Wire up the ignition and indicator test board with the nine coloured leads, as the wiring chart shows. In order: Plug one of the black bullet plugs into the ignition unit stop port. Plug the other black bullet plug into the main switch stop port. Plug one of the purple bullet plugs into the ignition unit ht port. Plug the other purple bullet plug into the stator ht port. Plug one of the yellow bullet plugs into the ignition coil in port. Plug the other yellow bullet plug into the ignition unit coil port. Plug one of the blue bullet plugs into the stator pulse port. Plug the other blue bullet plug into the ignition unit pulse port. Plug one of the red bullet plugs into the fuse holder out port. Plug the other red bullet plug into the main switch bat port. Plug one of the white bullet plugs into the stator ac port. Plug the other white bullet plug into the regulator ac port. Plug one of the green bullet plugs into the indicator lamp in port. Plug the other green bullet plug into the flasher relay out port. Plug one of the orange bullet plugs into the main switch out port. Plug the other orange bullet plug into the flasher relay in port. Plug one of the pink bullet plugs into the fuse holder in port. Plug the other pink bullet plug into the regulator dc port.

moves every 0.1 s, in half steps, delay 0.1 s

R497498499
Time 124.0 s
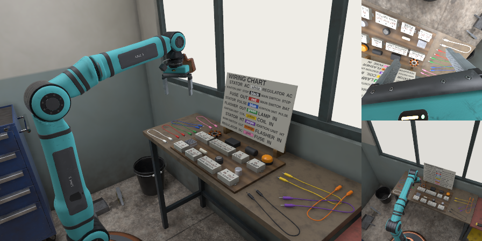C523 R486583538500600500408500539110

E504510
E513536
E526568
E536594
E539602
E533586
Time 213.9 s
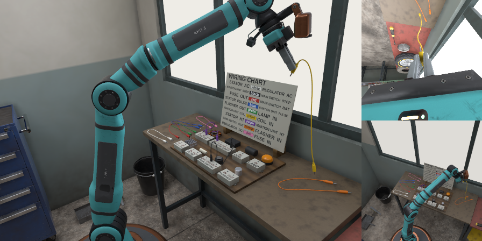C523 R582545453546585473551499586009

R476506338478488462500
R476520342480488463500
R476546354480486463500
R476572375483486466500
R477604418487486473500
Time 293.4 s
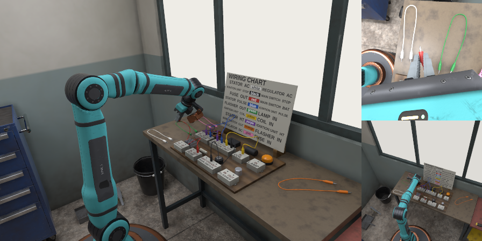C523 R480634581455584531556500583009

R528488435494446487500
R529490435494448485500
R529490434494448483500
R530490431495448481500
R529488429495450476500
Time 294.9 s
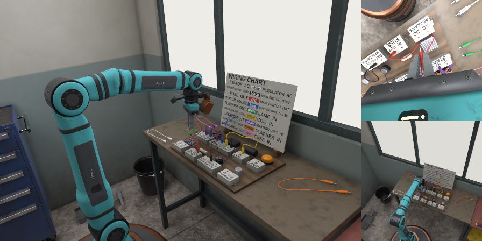C523 R497629542494600499470499595009

R529486427518474453500
R527486429520476452500
R528488429521480450500
R526488430523482451500
R526488430524484452500
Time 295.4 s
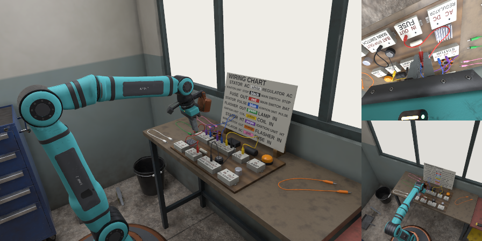C523 R504626527525596514453500589009

R526486433527486453500
R525486434529490452500
R526484436528492452500
R524484437530494450500
R524486439530494452500
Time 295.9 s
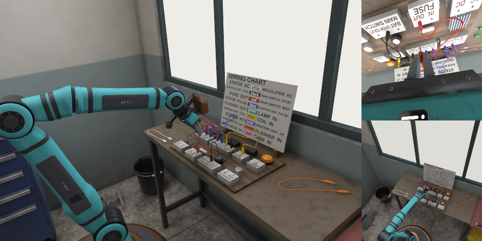C523 R509624516550580532446500584009

R522494440530496453500
R521506442530498455500
R519534450523502462500
R514566461516502472500
R510582475510502482500
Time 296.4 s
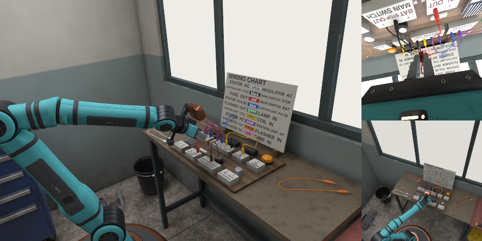C523 R512627507567558546444499583009

R506582485
R503560492
hold
R499514497
hold
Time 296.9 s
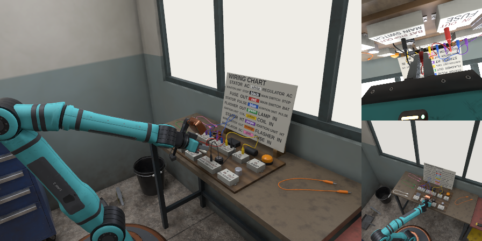C523 R513638505570554547444500583009

hold
hold
R495510497
R492522494
R490528493
R494528494
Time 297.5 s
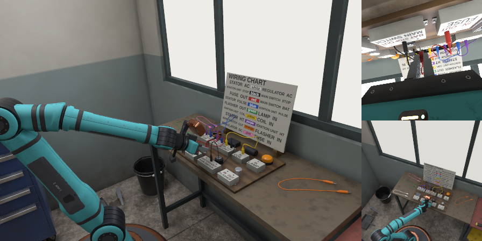C523 R512641504570554547444500583009

R498526496
R499526497
R498526499
R498524499
R498524499
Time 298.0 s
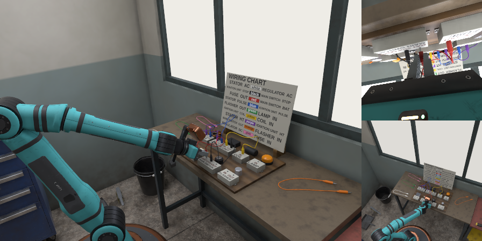C523 R512645504570554547445500583009

R498524499
R498520499
hold
R500512500
R501506498
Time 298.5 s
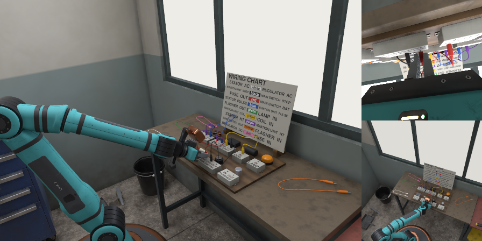C523 R512646504571552547445500583009

R501504498
hold
R500504500499500502500
hold
hold
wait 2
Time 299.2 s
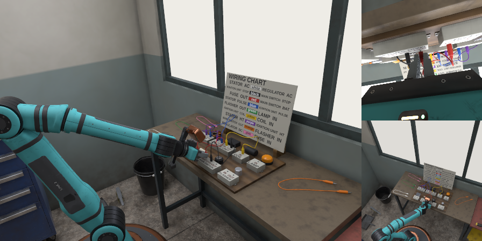C523 R512646504571553547445500583009

R500506500
R500512500
R501518498
R501520498
hold
R498506499
R498498499
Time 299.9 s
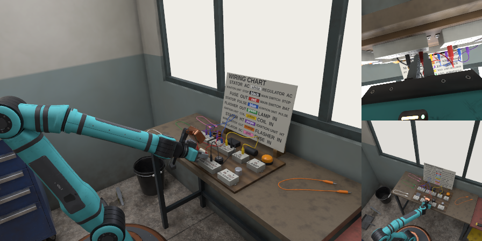C523 R512647504571552547445500583009

R498496499
hold
hold
hold
hold
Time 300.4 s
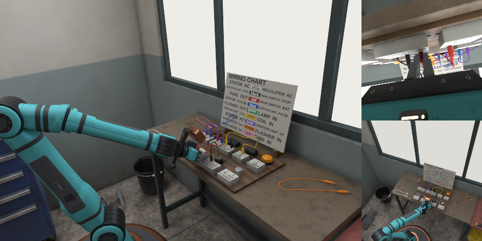C523 R512647504570554547445500583009

R498496499500500500511
hold
hold
hold
R498494496
R486476488
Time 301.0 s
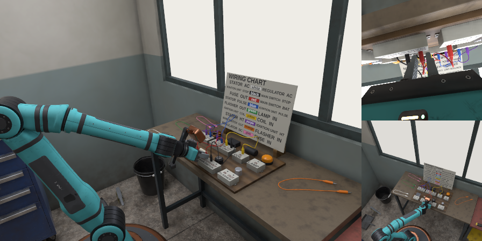C523 R512647504570554547445500583020

R472450481
R464416486499494504500
R462396499494488508500
R465412520489480517500
R466444535482472522506
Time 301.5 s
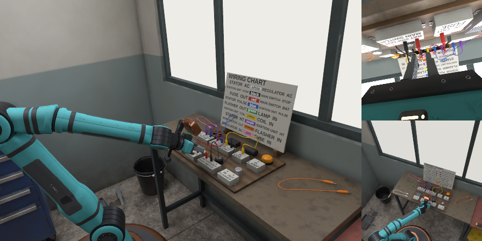C523 R507635503568556548442500581020

R464474545478466526500
R463490550475464529500
R463498552474462527500
R463502553472462526500
R462502553471462525500
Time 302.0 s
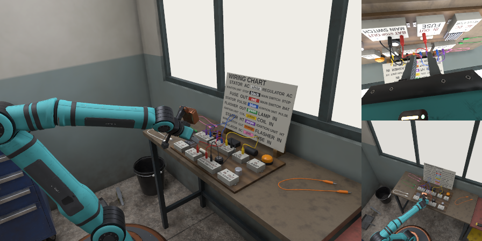C523 R499631513544574551425500566026

R461502555470460523500
R459502555469460522500
R461500555468460520500
R460502556467460519500
R461502557466460517500
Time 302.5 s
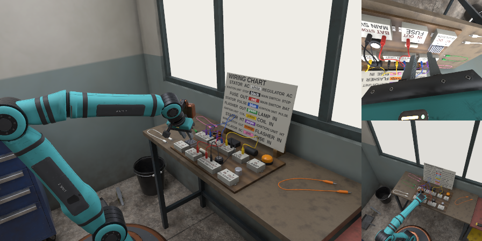C523 R492631523522588542411501545026

R460504558465460515500
R460504557464460514500
R459510556466462513500
R459512555466462511500
R459518555465462509500
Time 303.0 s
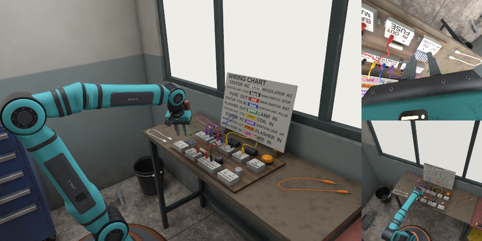C523 R485633533506597524402501522026

R459520556462460506500
R459522556462460504500
R460522557462460502500
R459522555464462500500
R459522554464462498500
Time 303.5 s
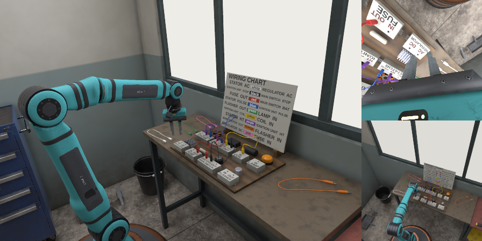C523 R478637544500600500400500496026

R458522554464462497500
R459520555464462495500
R458522555463462493500
R459520555465462491500
R458520556466462488500
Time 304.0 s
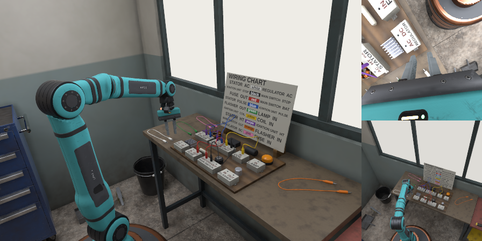C523 R471641553506598479403500474026

R459518555466462488500
R460518554465462484500
R458518554466462484500
R460518552468464483500
R462516550471466482500
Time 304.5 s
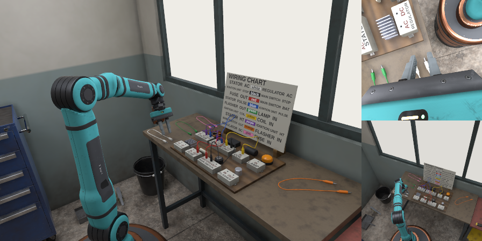C523 R463645565524589460414500449026

R472512535480476486500
R484506521488484492500
hold
R497498500
R498498499500500500500
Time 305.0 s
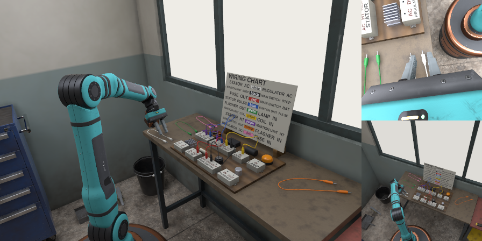C523 R460647569533583455420500440026

R498498499
R498502499
R498522499498500499500
R498544499497500498500
R500556497
R500558497497500498500
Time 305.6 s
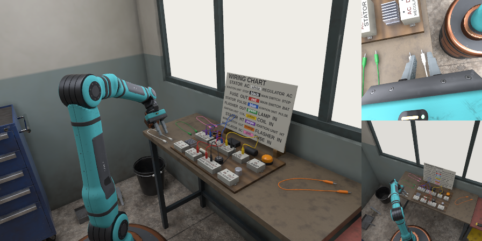C523 R459650569534582455420500440026

R500546497
R500534497
R498520499
hold
hold
